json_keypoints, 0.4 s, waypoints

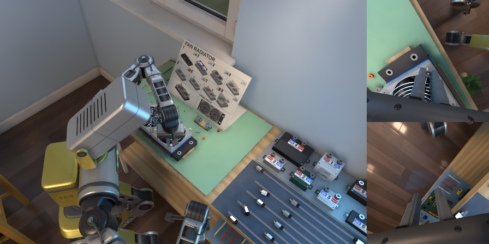R 339 -247 912, 0 0 -100, 10 99 0, 27. L 320 156 893, 0 0 -100, -99 17 0, 10. Base. Camera 242 -535 1938, 12 60 -79, 98 -18 0
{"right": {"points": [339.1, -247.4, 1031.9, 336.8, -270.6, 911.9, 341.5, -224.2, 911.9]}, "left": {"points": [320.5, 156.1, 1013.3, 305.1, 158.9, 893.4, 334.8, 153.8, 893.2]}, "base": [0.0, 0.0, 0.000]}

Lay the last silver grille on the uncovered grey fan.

{"left": {"points": [320.3, 156.1, 992.1, 309.9, 159.0, 872.2, 329.8, 155.8, 872.0]}, "base": [0.1, -0.1, 0.000]}
